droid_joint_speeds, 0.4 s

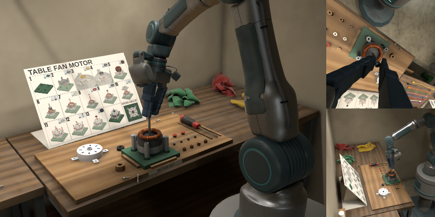R joints 1 13 108 19 66 -28, 481 64 166, -10 29 -95, -29 90 31, 14. Torso joints 52. Base. Camera -441 611 579, 78 -51 -35, -56 -83 -2

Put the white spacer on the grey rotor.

[-0.01, 0.02, 0.02, 0.01, -0.04, -0.01, 0.87, 0.000, 0.000, 0.000, 0.000]
